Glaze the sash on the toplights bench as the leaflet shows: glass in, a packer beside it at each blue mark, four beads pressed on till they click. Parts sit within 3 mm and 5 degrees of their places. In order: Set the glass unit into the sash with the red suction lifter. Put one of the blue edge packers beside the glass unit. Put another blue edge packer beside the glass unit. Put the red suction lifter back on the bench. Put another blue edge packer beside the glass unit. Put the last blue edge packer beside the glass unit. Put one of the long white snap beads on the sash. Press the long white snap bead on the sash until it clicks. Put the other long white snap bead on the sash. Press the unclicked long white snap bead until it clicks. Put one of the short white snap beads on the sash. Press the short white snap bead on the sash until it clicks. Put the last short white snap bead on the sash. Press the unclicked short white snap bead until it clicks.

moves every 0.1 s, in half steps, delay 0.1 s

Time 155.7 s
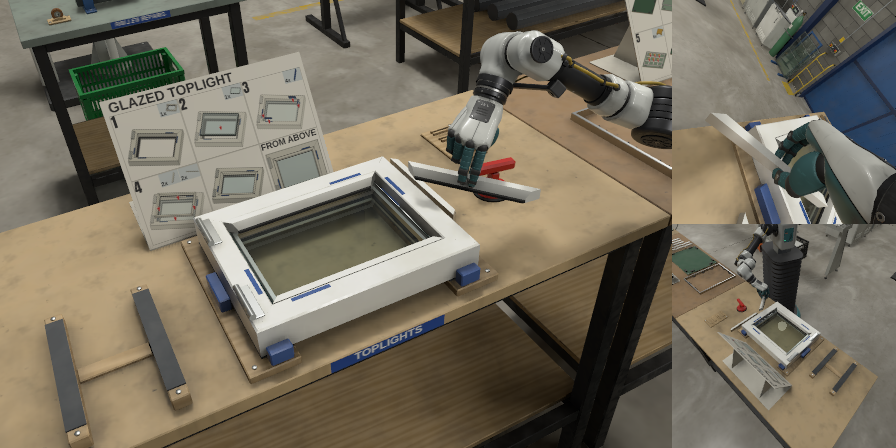C538 R554667494482598497453488412012t516534624i524561625m507559626r490542556l478542551e644652509

R437502510499542504500
R437506510498542506500
R437508510498540506500
R440512509498540506500
R442512510498538506500
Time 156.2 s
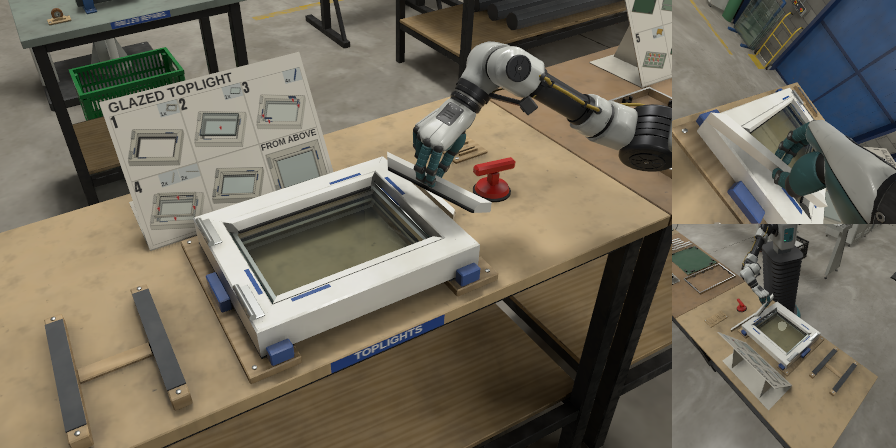C538 R538669497478598501427485434012t516534624i524561625m507559626r490542556l478542551e636656499

R450512509498534506500
R462508505499526504500
R476504503500516503500
R490500500502508501500
R497498500502504501500
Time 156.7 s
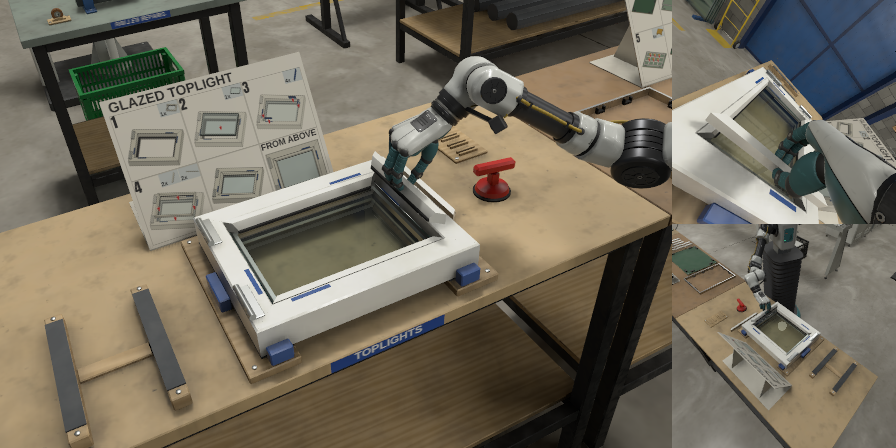C538 R526672499477597505413481455012t516534624i524561625m507559626r490542556l478542551e629657490

hold
hold
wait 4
R506494499
hold
hold
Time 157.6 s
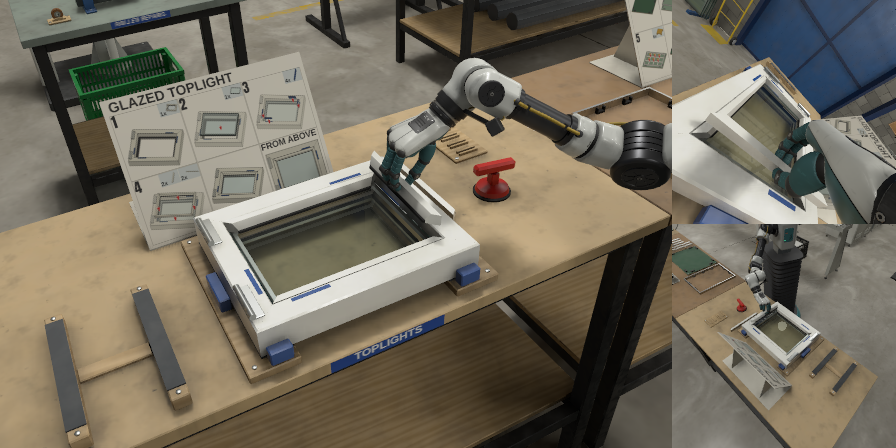C538 R525672499476597506412481456012t516534624i524561625m507559626r490542556l478542551e629657489

Rt501511497i499495499m499491496r500501500
hold
R501498498502500501500
R497508500508498503500
R496520502512496504500
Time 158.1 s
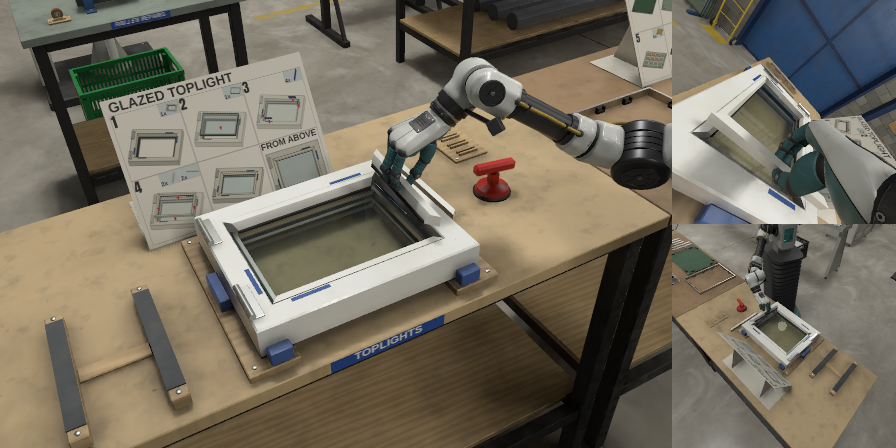C538 R525672500476597506412481456012t516533624i523560625m506559625r490543556l478542551e629657489

R498530503510496502500
R500530503507498500500
R506522499
R508512496502500501500
R510504492
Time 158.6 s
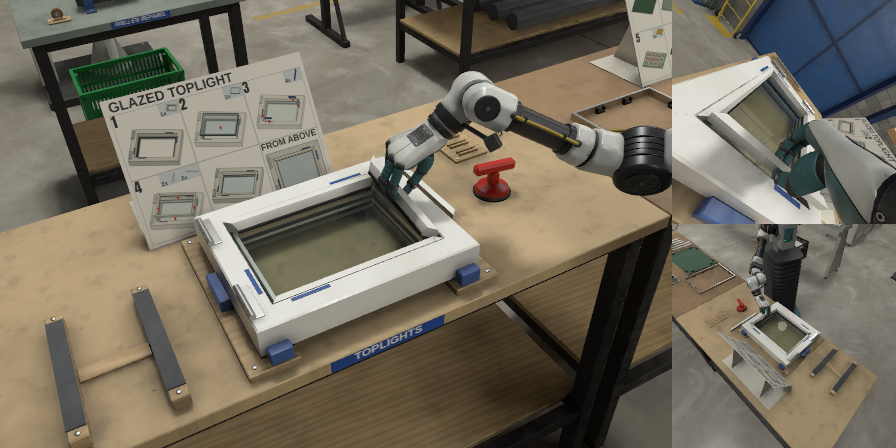C538 R525679501475596512413483453012t516533624i523560625m506559625r490543556l478542551e630660487

R511500491
R511500491498500499500
R509498494497500498500
R505498496494500498500
R503498500492500497500t500509497i499496498m500494497
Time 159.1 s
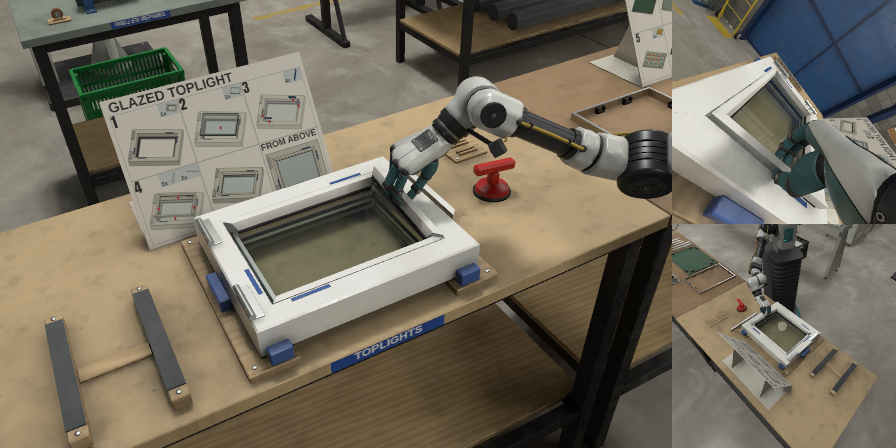C538 R526680499475596511413483453012t516533624i523560625m506559625r490543556l478542551e632662488

R503498500493500495500t500503499i500499499m500498499
R502500501493500495500t500499500i500501500m500501500
Rt500496500i500503500m500503500
R502500501t501495500i500504500m500504499
Rm500503499
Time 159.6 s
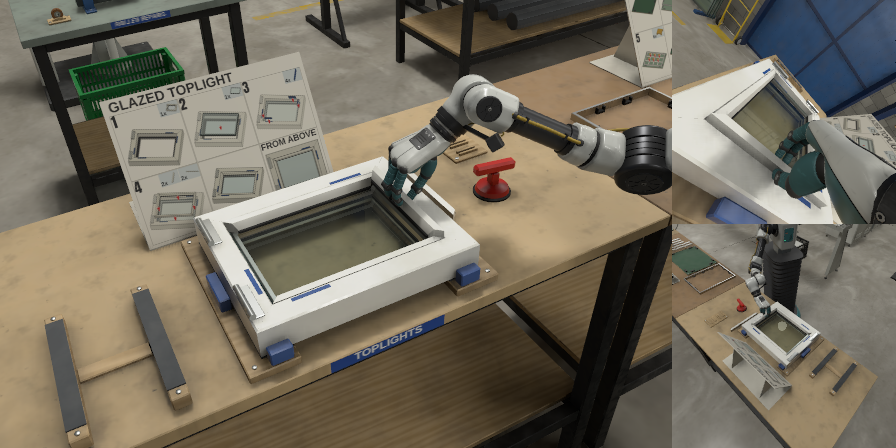C538 R526681499478597506413483454014t515533624i523562625m506561626r490543556l478542551e631660489

Ri500501500m500502500
Rt500495501
Rt500494501
hold
R500494497501500498500t500486502i500506501m500507500r500499502l500498504
R493486495505500493500t500485502i500507501r500498506l500499503
R482484490505500489500t499485501r500499504l501498506
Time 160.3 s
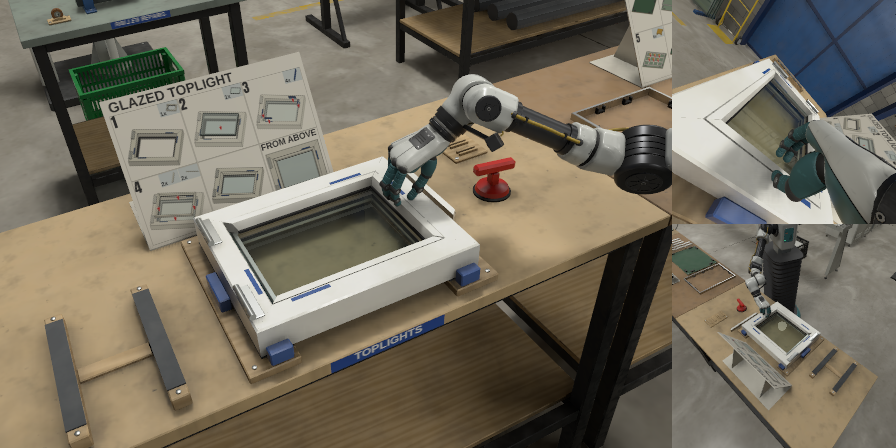C538 R526681500478597506413483454022t516528624i523565625m506565625r490543557l478541551e630659488

R471488482506500487500t499494500r500499503l501499504
R472498481506500487500t499503500m500501500r500500502l500500503
R481506485508500489500t500506500l500500502
R496512492507500490500t500506500r500500502l500500502
R506516499r500500502
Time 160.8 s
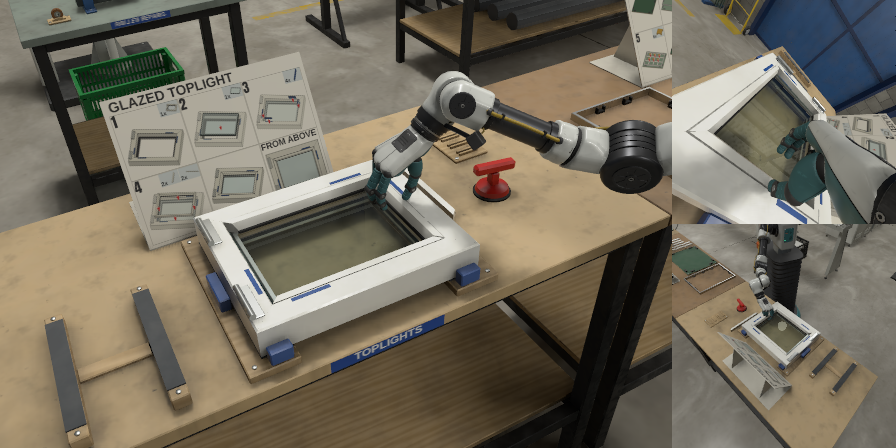C538 R521680497488599510412494453038t515519625i523571626m506571625r490541562l478540557e620652480

R509524501r500500502
R510532502t501502500r500500502
R506540502
R503544502t502500500r500499501
R502544501t503499501r500499501
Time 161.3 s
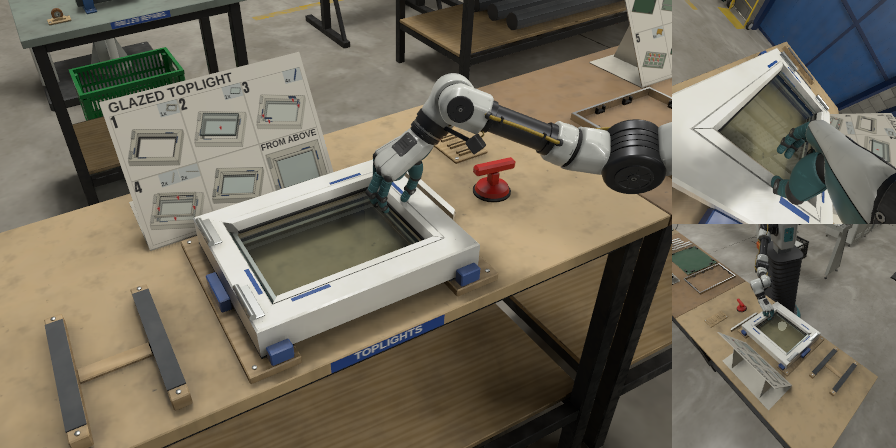C538 R522681497490599513412497453033t513524624i523571626m506571625r490541565l478539559e619651478

hold
Rt504498502
Rt504497502
Rt504496502
R500540500t505496502
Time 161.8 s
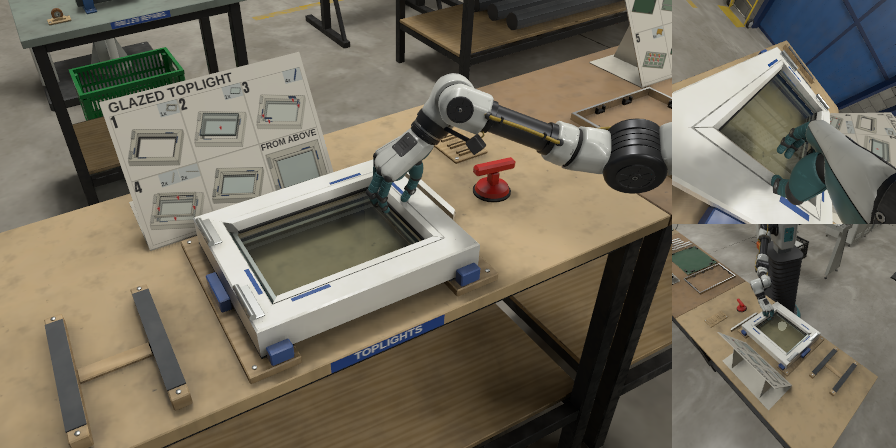C538 R522681497490599514411498454032t513524623i523571626m506571625r490540566l478539559e618651478

R503522500t505496502
R508500503497500500500t505495502
R530478513498500506500
R561460525500500510500
R593460538504500515500t500498500
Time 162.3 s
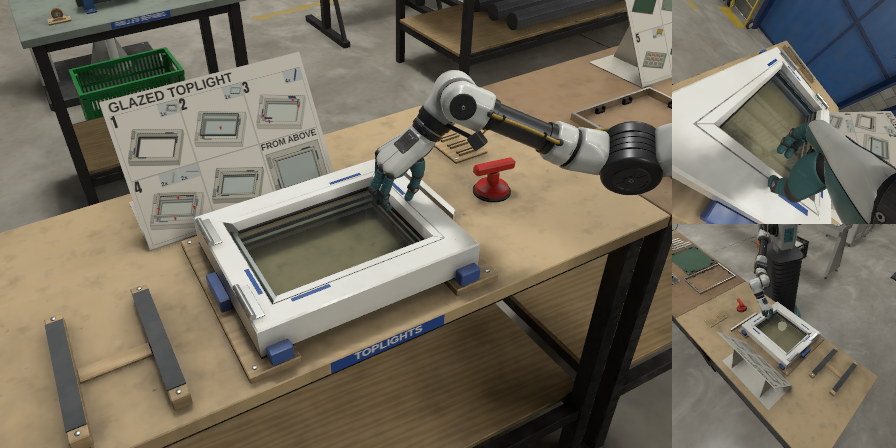C538 R524680499490599513411497454036t518521625i523571626m506571625r490540566l478539559e621653480

R610474545506500516500t497501499
R607492557507500515500t497502499
R587498571509500508500
R544514584510502500500
R504530593513502492500
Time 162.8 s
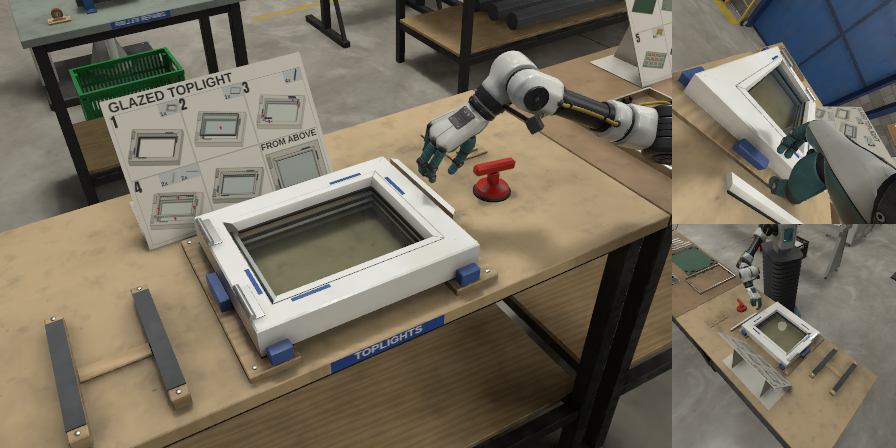C538 R547676514480596520412491454035t516522625i523571626m506571625r490540566l478539559e649659507

R477548586511502488500
R468556570511502488500
R473550549508502491500
R482534533507502493500
R492514519
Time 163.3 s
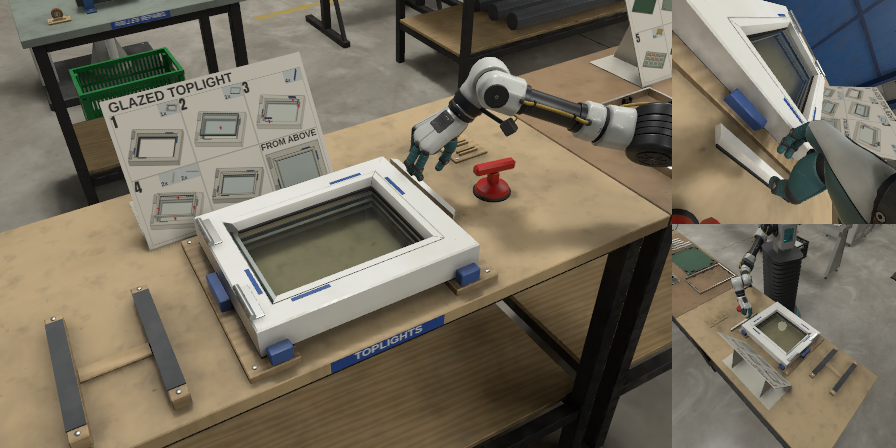C538 R541688533488595528411502455035t515522625i523571626m506571625r490540566l478539559e641656503

R498504506
hold
hold
R503496500
hold
hold
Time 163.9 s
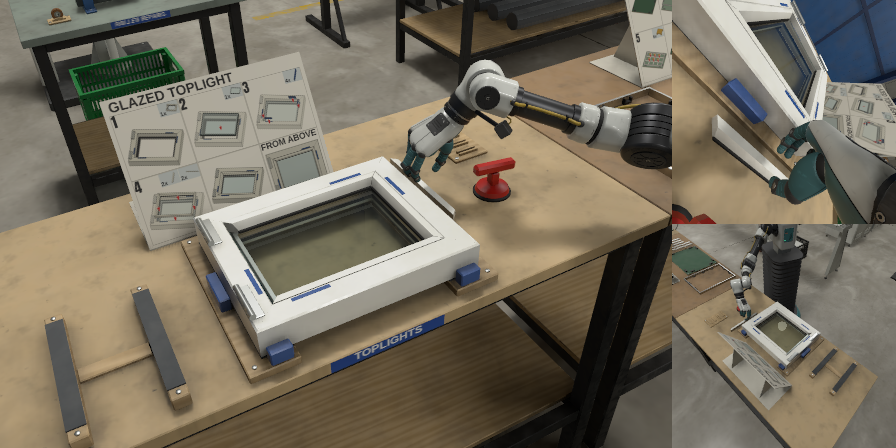C538 R541690535489595529411504455035t515522625i523571626m506571625r490540566l478539559e638656501

R502496497
R502498497
R501508498502500501500
R502520501503500500500t500505500i500496500m500496500
R500532503t500505499i500497499m500498499
R499534504t500504500i500497500m500496500
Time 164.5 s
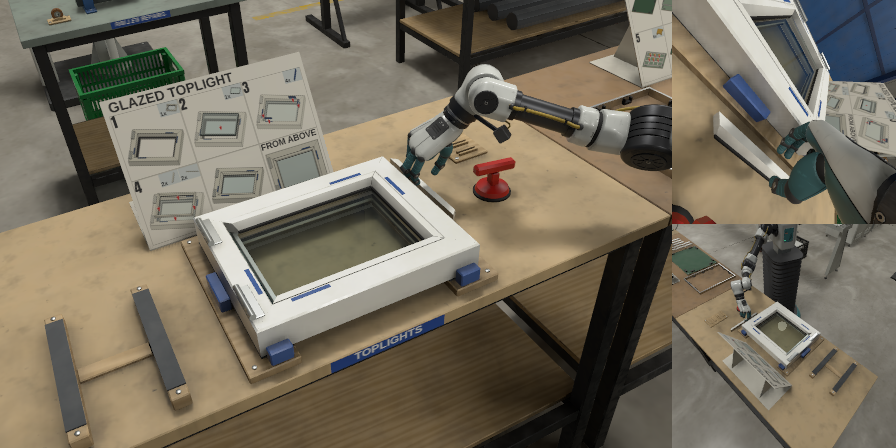C538 R540693535490595530411504456031t515524625i523569626m506570625r490540566l478539559e638656501

R500528503t500504499i500497499m500498499
R502518501t499503500i500497500m500496500
R503508500t499503500i500496500m500496500
R503502500t500502501
Rt500503500i500496500m500496500
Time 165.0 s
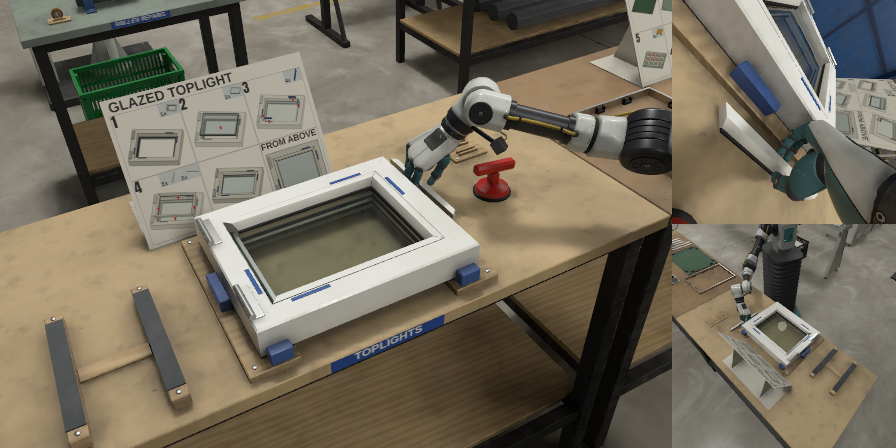C538 R540699536490595530411504456021t515529624i523565625m506565625r490540566l478539559e637657499

Rt500504500i500496500m500496500
R502496497t500505500i500496500m500496500
Ri500496500m500496500
Rt500501500i500499500m500499500
Rt501507498i500497499m500498499r500500499l500500499
Rt501513496i499495498m499495498r500500497l501500497
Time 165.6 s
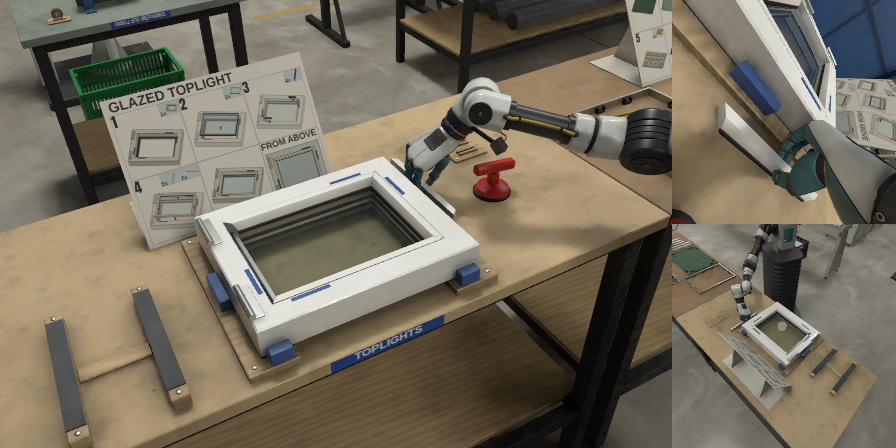C538 R540699536490595530411504456014t515532625i524561626m507561625r490540566l478539559e636657499

Rt502514495i499494498m499494497
Rt502515495i499492498m499493497r500500497
Rr500500497l500500498
Rl500500498
R504484498r500500497l500501498
R504464498
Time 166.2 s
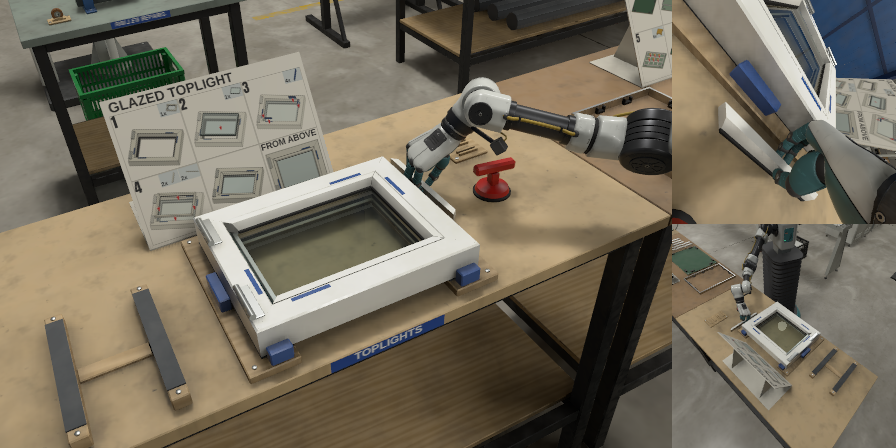C538 R540700536490595530411504456012t515533624i524560626m506560625r490540561l479539555e636657499

R499432502500504500500r500500497l500501498
R492404504502512497500
R487390508502518494500
R487392508503520492500r500501499l500501498
R490408508502518494500
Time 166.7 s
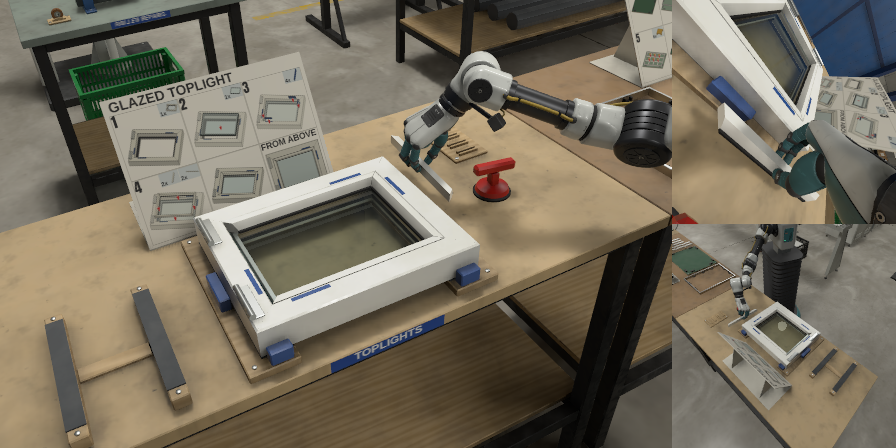C538 R538684537493595531408506461012t515533624i524560626m506560625r491540558l479541553e632652499

R492430504503514495500
R498456503t501514496r499501499
R502478501501504498500
hold
Rr500502499
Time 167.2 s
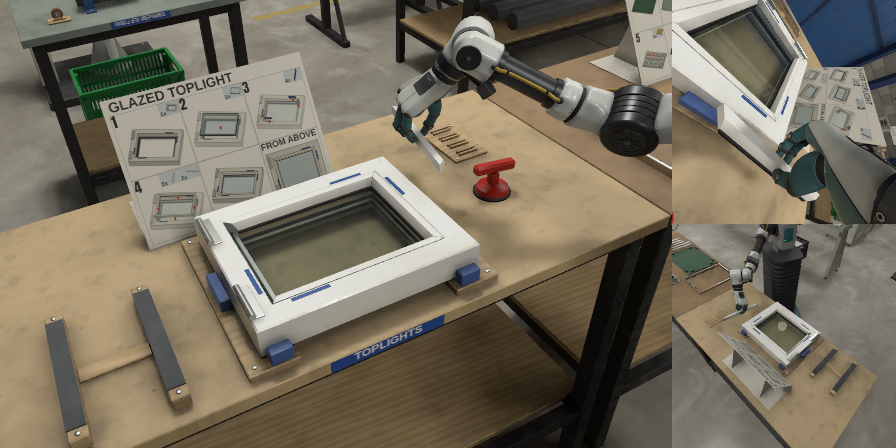C538 R536669539500594533405510471012t515533624i524560626m506560625r490541557l478542551e625644496

hold
hold
B503502501
B509505503
B517508506
B524511509
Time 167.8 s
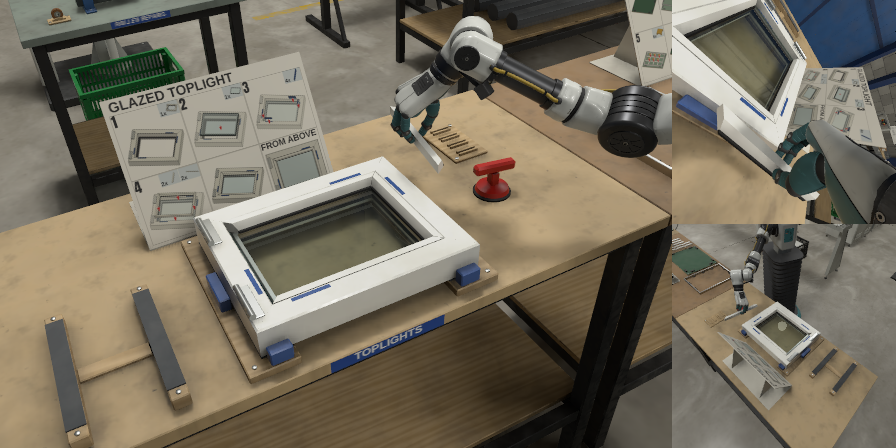C538 R534669537500595533405510471012t515533624i524560626m506560625r490543556l478542551e623644494

B530515511
B536518513
B540520514
B544522516
B547524517
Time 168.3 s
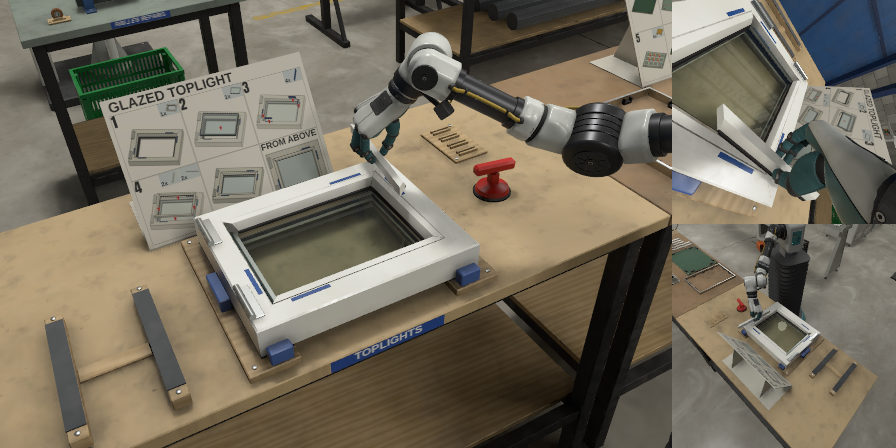C538 R512669519499595533406510467012t515533624i524560626m506560625r490543556l478542551e605644481

B549525518
R502496497 B549525518
B548525518
Rt502514495i498492497m500494498 B547524517
B544522516
